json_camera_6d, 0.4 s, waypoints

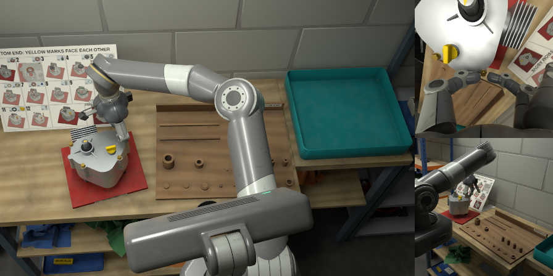R -288 -28 1522, -4 54 84, -49 -74 45, 12, tips 0 -19 157, 30 125 156, 0 17 160, -30 124 157. Base. Camera 1441, 4 -54 -84
{"arm": {"position": [-0.288, -0.028, 1.522], "rotation": [-0.871, 0.392, -0.298, -0.490, -0.745, 0.453], "gripper": 0.012, "thumb": [0.000, -0.019, 0.157], "index": [0.030, 0.125, 0.156], "middle": [0.000, 0.017, 0.160], "ring": [-0.030, 0.124, 0.157]}, "base": [0.000, 0.000, 0.000]}

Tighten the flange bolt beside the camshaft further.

{"arm": {"position": [-0.290, -0.026, 1.525], "rotation": [-0.821, 0.461, -0.338, -0.570, -0.702, 0.426], "gripper": 0.012, "thumb": [0.000, -0.019, 0.157], "index": [0.030, 0.125, 0.156], "middle": [0.000, 0.017, 0.161], "ring": [-0.030, 0.124, 0.158]}, "base": [0.000, 0.000, -0.001]}
